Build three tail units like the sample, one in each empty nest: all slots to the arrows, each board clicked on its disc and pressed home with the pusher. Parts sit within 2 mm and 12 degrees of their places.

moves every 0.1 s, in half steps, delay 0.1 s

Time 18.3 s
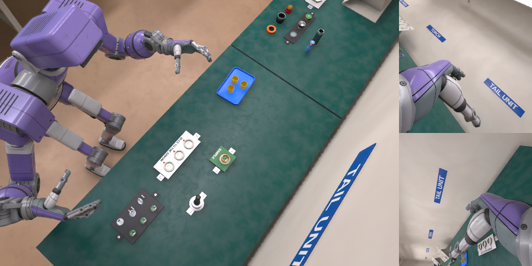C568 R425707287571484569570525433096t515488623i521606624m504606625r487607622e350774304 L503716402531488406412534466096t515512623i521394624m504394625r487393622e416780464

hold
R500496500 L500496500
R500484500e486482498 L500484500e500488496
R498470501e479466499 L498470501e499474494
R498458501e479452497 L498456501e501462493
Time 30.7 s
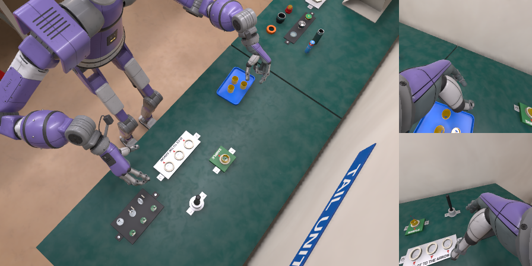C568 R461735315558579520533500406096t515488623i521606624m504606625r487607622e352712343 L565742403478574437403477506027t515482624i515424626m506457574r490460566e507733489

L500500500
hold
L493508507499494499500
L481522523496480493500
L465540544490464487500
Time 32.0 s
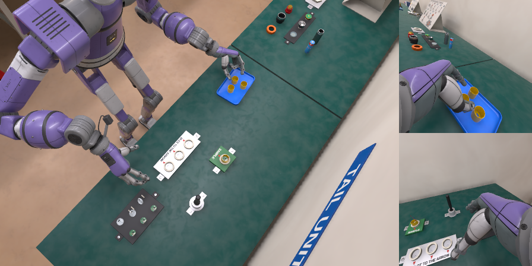C568 R461735315558579520533500406096t515488623i521606624m504606625r487607622e352711343 L550765423538564433413500451027t515483624i515424626m506457574r490460566e454747492

hold
hold
L500512500t500499500i500501500e505498509
L499524499t501486498i501514498m500500499r500500499e505498509
L497530500501500501500t500497500i500503500m500499500r500500501e503498509
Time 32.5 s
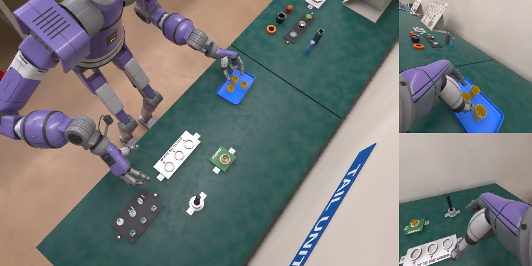C568 R461735315558579520533500406096t515488623i521606624m504606625r487607622e352712343 L550767423538564433413500451026t515482624i515424626m506457574r490460566e455747493

L497524500t501487498i501512498m500500499r500500499e503498506
L500514500t499504501i499496501m500500501r500500501e503498506
hold
L500500500t499506501i499494501
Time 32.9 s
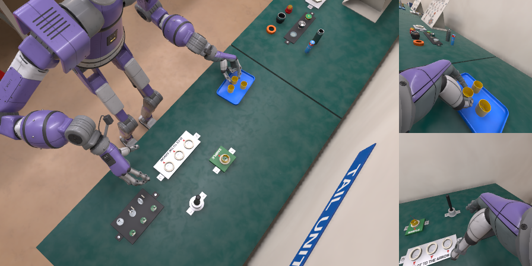C568 R461735315558579520533500406096t515488623i521606624m504606625r487607622e352712343 L550771423537565434413500451016t515475624i515431625m506457574r490460566e456747494

Li500498500
Lt500496500i500504500
Lt500494500i500506500
Lt500494500i500506500
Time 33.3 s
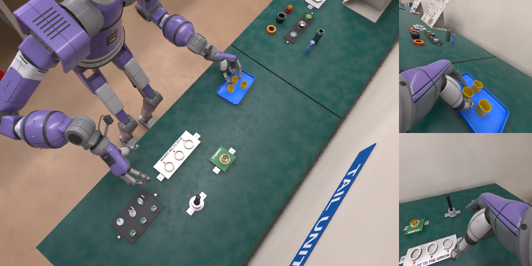C568 R461735315558579520533500406096t515488623i521606624m504606625r487607622e352712343 L550771423537565434413500451017t515475625i515431626m506457574r490460566e455746494

Lt500495500i500507500
Lt500498500i500504500
Lt500496499i500505499m500500499r500500499
Lt501491497i501509497m500500497r500500497
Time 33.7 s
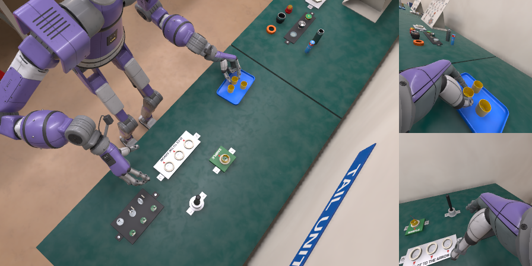C568 R461735315558579520533500406096t515488623i521606624m504606625r487607622e352712343 L550771423537565434413500451013t515473625i515434626m506457574r490460566e455746494

hold
Lt501489497i502510497m500500497r500500497
Lt501489498m500500497r500500497
Lt500490498m500500497r500500497
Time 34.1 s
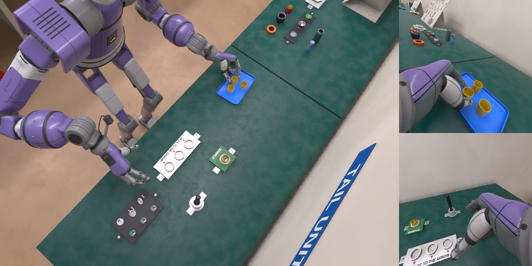C568 R461735315558579520533500406096t515488623i521606624m504606625r487607622e352712343 L550771423537565434413500451012t515473624i516435625m506456570r490460562e455746494

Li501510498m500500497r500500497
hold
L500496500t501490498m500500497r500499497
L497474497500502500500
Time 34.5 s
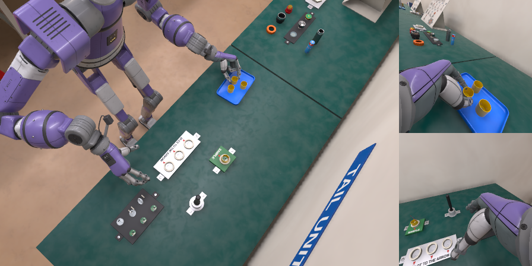C568 R461735315558579520533500406096t515488623i521606624m504606625r487607622e352712343 L550770423537565433413500451012t515473624i515435626m506456567r490459558e456746494

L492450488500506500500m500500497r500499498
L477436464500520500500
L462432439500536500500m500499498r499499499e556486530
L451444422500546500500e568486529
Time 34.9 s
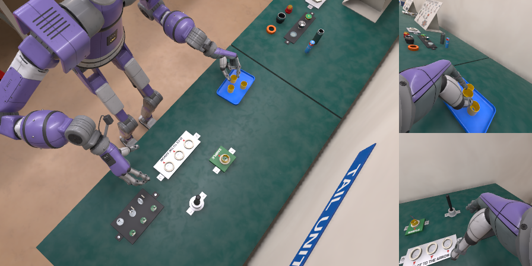C568 R461735315558579520533500406096t515488623i521606624m504606625r487607622e352711343 L545759416528565429407500463012t515473624i515435626m507456564r490458557e462745498

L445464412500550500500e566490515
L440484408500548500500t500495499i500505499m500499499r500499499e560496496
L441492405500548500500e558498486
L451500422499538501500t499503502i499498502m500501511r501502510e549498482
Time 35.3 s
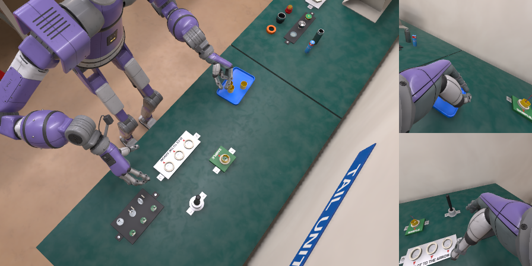C568 R461735315558579520533500406096t515488623i521606624m504606625r487607622e352712343 L533754397503565424400500496000t515463622i516445624m507455563r490457556e474744498

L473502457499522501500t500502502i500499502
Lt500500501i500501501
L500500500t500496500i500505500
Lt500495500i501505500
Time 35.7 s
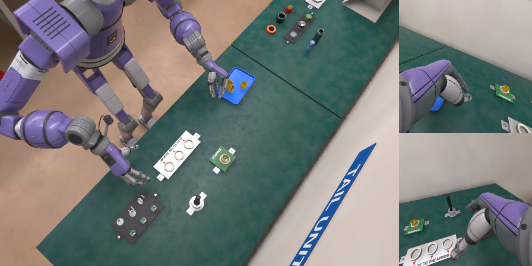C568 R461735315558579520533500406096t515488623i521606624m504606625r487607622e352712343 L529754391496565424400500506000t515463624i516445626m507456574r490460566e478744497

Lt500500501i500502500
L514496503503500503500t500508500i499490499
L534488509505500506500t500514500i498484500
L559480516508500509500t500517500i499479500
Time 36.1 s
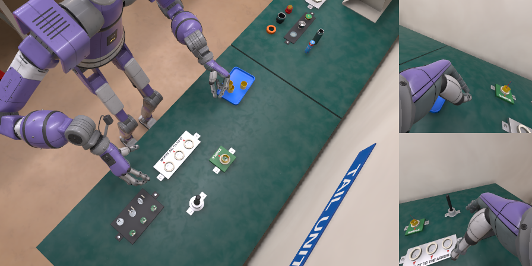C568 R461735315558579520533500406096t515488623i521606624m504606625r487607622e352712343 L532753392494566425400498506005t515468624i516440625m507456574r490460566e482743497

L579474522512502513500t500514500i499484500
L591470524514502515500t500509500
L595468525512502516500
L593468525512502516500i500499500
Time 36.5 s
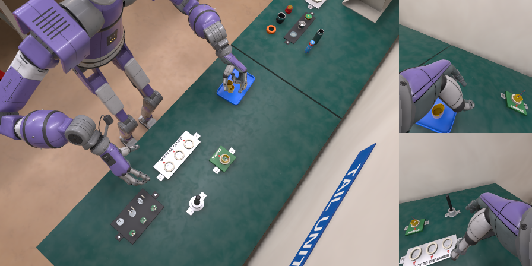C568 R461735315558579520533500406096t515488623i521606624m504606625r487607622e352712343 L552747398485571432401486506027t515482624i515424625m507456574r490460566e499735497

L586468524514502515500
L569474518511502512500
L551482513507502507500e540468493
L527492508504502504500
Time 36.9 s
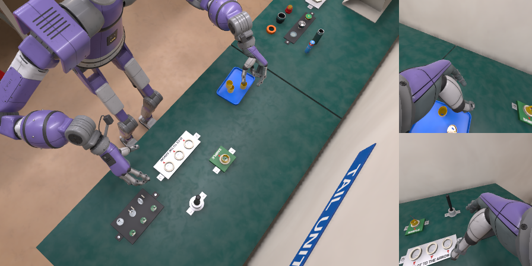C568 R461735315558579520533500406096t515488623i521606624m504606625r487607622e352712343 L564742401479574436403478507028t515483624i515424625m507456574r490460566e512727495

L510498505
hold
L500500500
hold
L487508507497492497500
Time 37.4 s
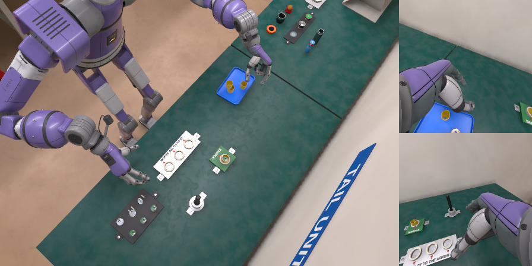C568 R461735315558579520533500406096t515488623i521606624m504606625r487607622e352711343 L565742402478575437403477507028t515483624i515424625m507456574r490460566e513726495

L467522515493482490500
L443536527491470484500
L424546536486460480500
L420550540485456476500
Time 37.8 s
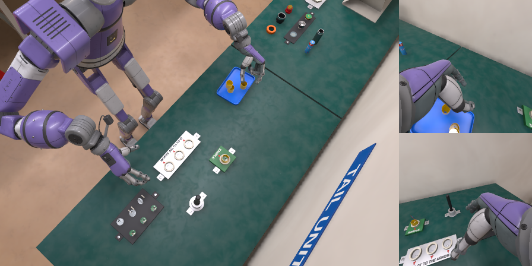C568 R461735315558579520533500406096t515488623i521606624m504606625r487607622e352711343 L557747406495573431401485492028t515483624i515424625m507456574r490460566e497734501

L421550539487456474500
L440544529491466481500
L461540517495478489500
L484526507499490493500
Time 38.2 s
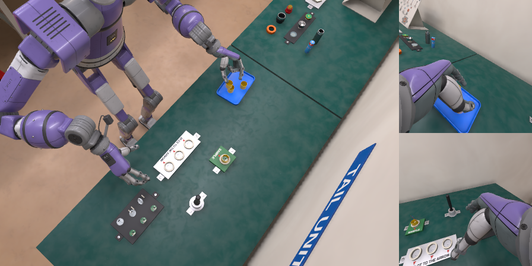C568 R461735315558579520533500406096t515488623i521606624m504606625r487607622e352711343 L544757413526565428406499466028t515483624i515424625m507456574r490460566e468744501

hold
L499502499500500500500
hold
L500502500t500498500i500501500
L500510500t500497500i500502500
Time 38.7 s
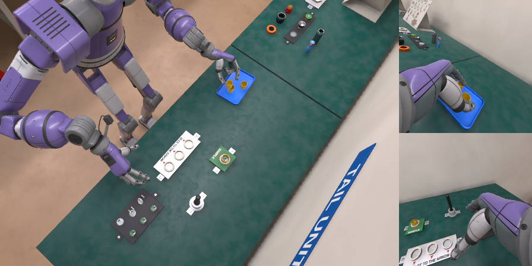C568 R461735315558579520533500406096t515488623i521606624m504606625r487607622e352711343 L543759413527564429407500464028t515483624i515424625m507456574r490460566e465744500

L499522501t501493499i501506499m500500498r500500498
L497526500t500497500i500503500m499500500r499500500
L497526500499500501500t500497500i500503500e494500503
L499516499t499502500i499498500m500500501r500500501
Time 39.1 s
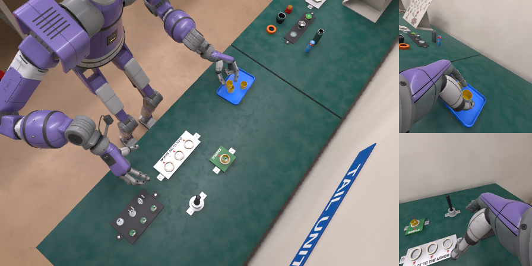C568 R461735315558579520533500406096t515488623i521606624m504606625r487607622e352712343 L543763413527564428407500464021t515478624i515428625m506456574r490460566e463744500

L500508500t500501500i499500500
hold
Li500501500
Lt500499500
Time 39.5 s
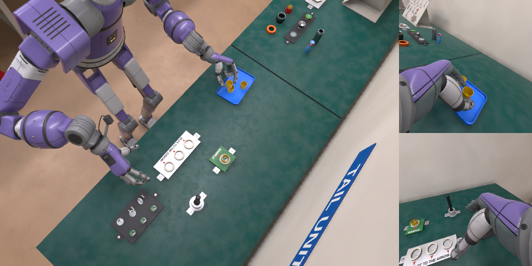C568 R461735315558579520533500406096t515488623i521606624m504606625r487607622e352712343 L543765413527564428407499464021t515478624i515428625m506456574r490460566e463744500

Lt500495500i501505500
Li500504500
Lt500496500i500504500
Lt500496500i500504500
Li500504500
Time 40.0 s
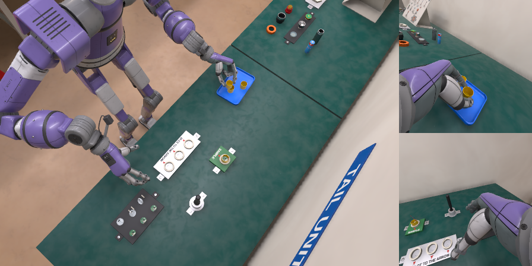C568 R461735315558579520533500406096t515488623i521606624m504606625r487607622e352712343 L543764413527564428407499464014t515473624i515432625m506456574r490460566e463744500

Lt500496500i500504500
Lt500497499
Lt500493498i501507498m500500497r500500497
Lt500491497i501509497
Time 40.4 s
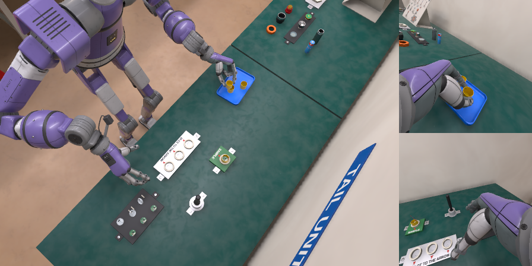C568 R461735315558579520533500406096t515488623i521606624m504606625r487607622e352712343 L543764413527564428407499464013t515472624i515433625m506456572r490459565e463744500

Lm500500497r500500497
Lt500490498i501510498m500500497r500500497
Lt501490498m500500497r500500497
Lm500500497r500500497
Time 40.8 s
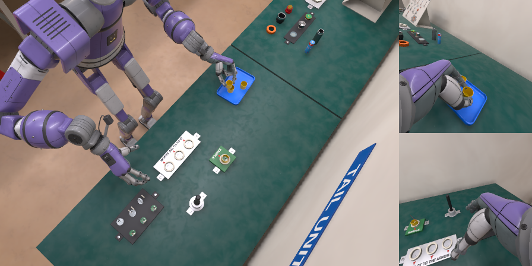C568 R461735315558579520533500406096t515488623i521606624m504606625r487607622e352712343 L543764413527564428407499464012t515472624i515434625m507456569r490459561e463744500

hold
Lm500500497r500499497
L500498500
L499482499
L497456494500502500500m500500497r500499498
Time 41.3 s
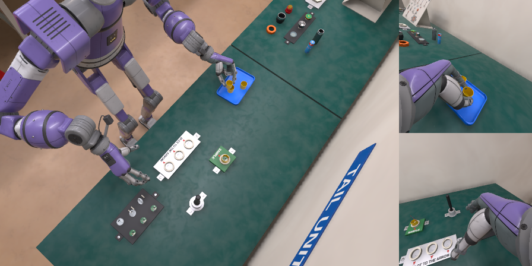C568 R461735315558579520533500406096t515488623i521606624m504606625r487607622e352712343 L543764413527564428407499464012t515472624i515434625m507456566r490459558e464744500

L483448470500516500500
L464458441500534500500e552492506
L449472416500544500500e564492500
L443488408500548500500
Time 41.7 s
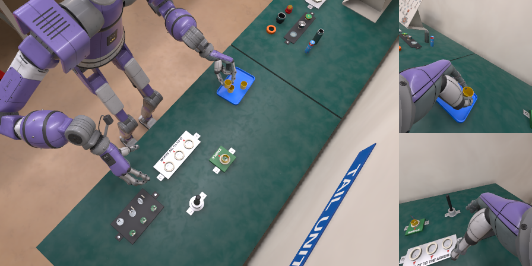C568 R461735315558579520533500406096t515488623i521606624m504606625r487607622e352712343 L536754402513564424402500483012t515472624i515434625m507456563r490458556e473743500

L441498405500548500500
L441500405500548500500
L439500403500548500500e563498459
L441500405499548501500e567496451
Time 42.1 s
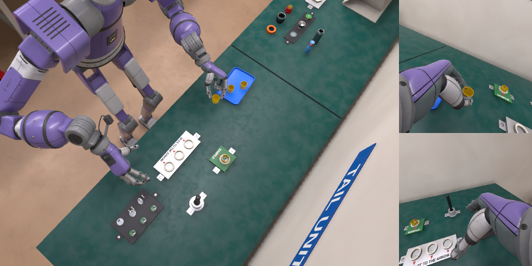C568 R461735315558579520533500406096t515488623i521606624m504606625r487607622e352711343 L524754385491565424401500512012t515472624i515434625m507456563r490458556e484744493

L441502402499548501500e565496441
L439502401500548500500
L441500402500548500500
L439498401499548501500
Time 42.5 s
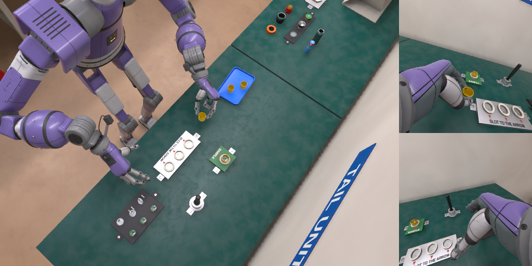C568 R461735315558579520533500406096t515488623i521606624m504606625r487607622e352712343 L509754362463565433412500548012t515472624i515434625m507456563r490458556e497743479

L441498399499548501500
L439500398500548500500
L439502398500548500500
L439504401500548500500
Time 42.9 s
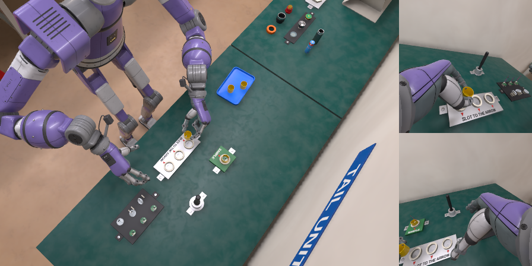C568 R461735315558579520533500406096t515488623i521606624m504606625r487607622e352712343 L498754345445564447430500572012t515472624i515434625m507456563r490458556e507738459

L441518402500548500500
L447538412500546500500
L461548432500536500500
L479544460499520501500
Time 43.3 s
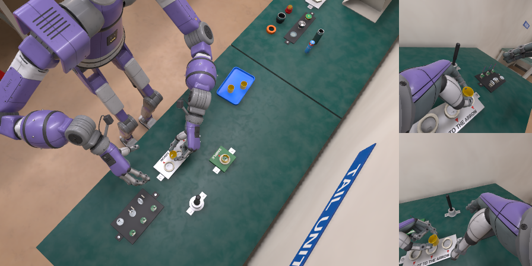C568 R461735315558579520533500406096t515488623i521606624m504606625r487607622e352712343 L485761325430564470461499592012t515472624i515434625m507456563r490458556e509731437

L491528481499508501500
L497512494
hold
hold
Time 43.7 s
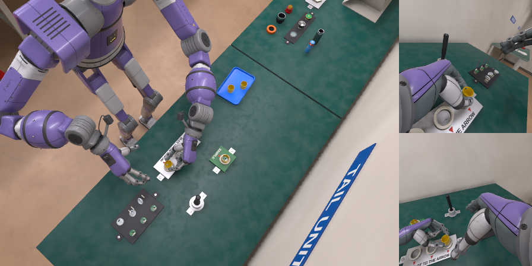C568 R461735315558579520533500406096t515488623i521606624m504606625r487607622e352712343 L484764323428564472464500593012t515472624i515434625m507456563r490458556e507730434

hold
L500502500
L500506500
L500510500
L500512500
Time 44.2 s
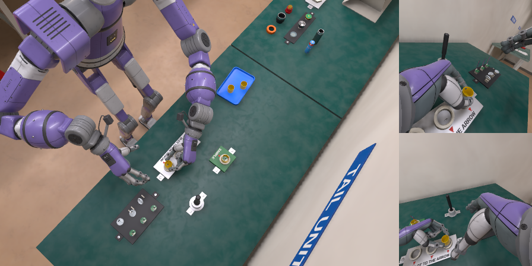C568 R461735315558579520533500406096t515488623i521606624m504606625r487607622e352712343 L484766323428564472464500593012t515472624i515434625m507456563r490458556e506731434

L501512501
L501512501
L501512501
L500512500
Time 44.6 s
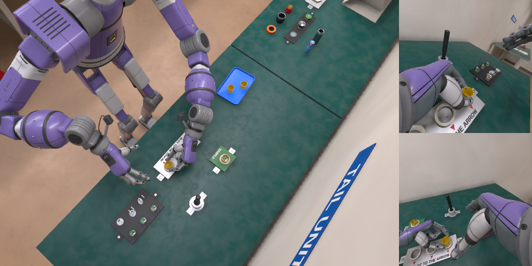C568 R461735315558579520533500406096t515488623i521606624m504606625r487607622e352712343 L484768324428564472464500593012t515472624i515434625m507456563r490458556e505731434

L500512500
hold
hold
Lt499492498i501509498m500499500r500499500
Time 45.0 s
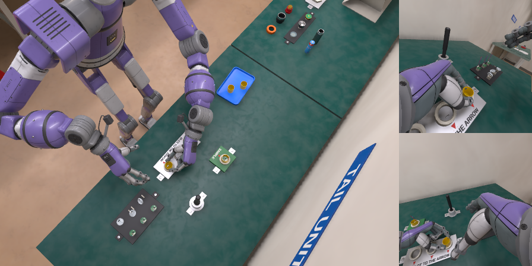C568 R461735315558579520533500406096t515488623i521606624m504606625r487607622e352712343 L484769323428564472464500593012t516472624i515434625m507456563r490457556e505732434

Lt500497499i501504499
Lt500501500i500499500m500501500r500501500
Lt500501500m500501500r500501500
Lt500501500i500498500
Lt500502500i500498500
Lt500505500i500495500m500500501
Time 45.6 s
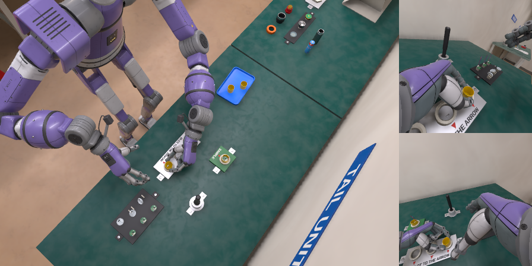C568 R461735315558579520533500406096t515488623i521606624m504606625r487607622e352712343 L484770324428564472464500593016t516475624i515431625m507456563r490458556e505732434

Lt500508500i500492500m500500505r500501505
Lm500500508
Lt499505500m500500508r500501505
Li500499500m499500506r500501505
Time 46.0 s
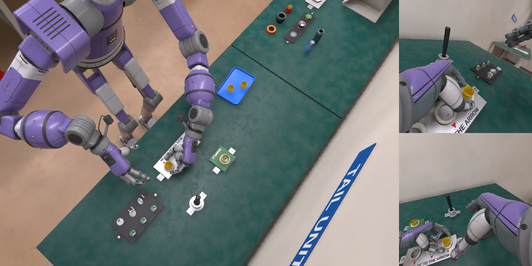C568 R461735315558579520533500406096t515488623i521606624m504606625r487607622e352712343 L484770324428564472464500593027t516482624i515424625m507457570r490459561e505732434

Lr500501505
hold
Lm500500501
hold
L504480504
